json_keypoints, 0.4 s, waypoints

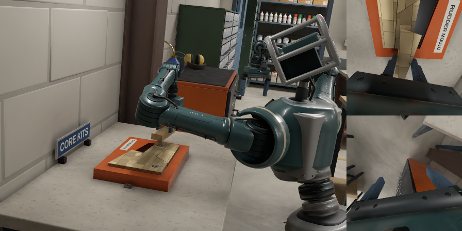R 416 -376 183, 0 0 -100, 47 88 0, 110. L 442 183 94, 0 0 -100, 94 33 0, 37. Base. Camera -512 1267 509, 63 -74 -24, -74 -66 10
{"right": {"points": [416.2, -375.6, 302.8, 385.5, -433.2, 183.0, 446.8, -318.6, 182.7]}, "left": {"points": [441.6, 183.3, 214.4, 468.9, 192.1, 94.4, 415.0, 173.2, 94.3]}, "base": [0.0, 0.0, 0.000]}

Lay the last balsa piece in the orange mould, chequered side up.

{"right": {"points": [416.1, -375.5, 302.7, 385.4, -433.2, 182.9, 446.7, -318.6, 182.5]}, "left": {"points": [441.2, 269.5, 202.1, 465.4, 278.4, 82.0, 416.9, 260.1, 82.1]}, "base": [-0.1, -0.1, 0.000]}
